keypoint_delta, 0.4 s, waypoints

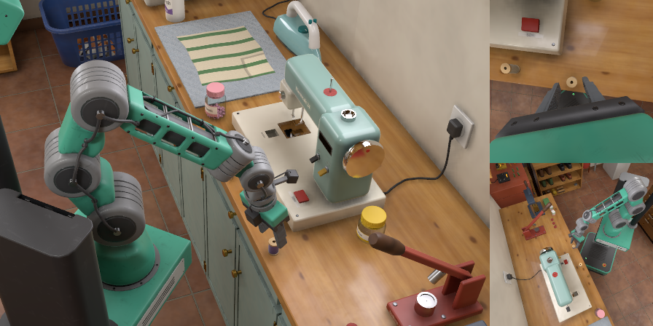R 91 1235 1096, 20 96 17, 65 0 -76, 52. Camera 1302, 1 68 74, 100 -2 0

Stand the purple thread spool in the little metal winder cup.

R504525502507500492493500509
